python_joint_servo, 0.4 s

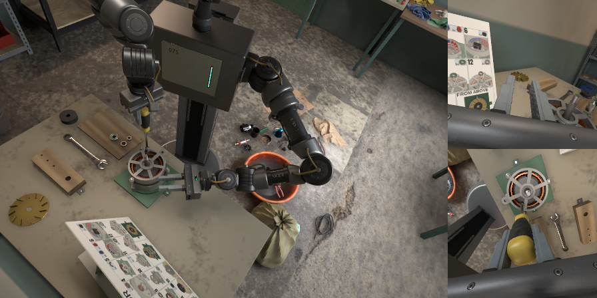R joints 145 8 -114 119 -49 40 -36, 383 -57 330, 1 -1 -100, 87 -50 1, 29. L joints 72 47 -110 120 27 -3 -117, 510 57 196, 43 -90 1, -90 -43 0, 24. Torso joints 725. Base. Camera 858 215 973, -58 -1 -81, -27 95 18
right.servo_j([2.532, 0.142, -1.981, 2.080, -0.862, 0.704, -0.627])
right.gripper.move(0.029)
left.servo_j([1.250, 0.828, -1.925, 2.089, 0.463, -0.056, -2.048])
left.gripper.move(0.024)
torso.move(0.725)
base.move(0.000, 0.000, 0.000)

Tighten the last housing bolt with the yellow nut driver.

right.servo_j([2.581, 0.178, -2.030, 2.129, -0.815, 0.708, -1.380])
right.gripper.move(0.000)
left.servo_j([1.251, 0.828, -1.924, 2.090, 0.463, -0.056, -2.047])
